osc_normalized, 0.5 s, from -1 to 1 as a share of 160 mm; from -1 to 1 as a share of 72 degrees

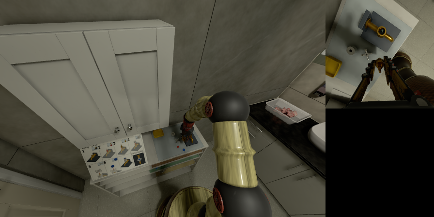R 531 -3 131, 0 -1 -100, -64 -77 1, 26. Camera 59 190 964, 71 -1 -70, -2 -100 0

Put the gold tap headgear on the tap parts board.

[-0.376, 0.393, -0.380, 0.000, -0.003, 0.258, 1.00]
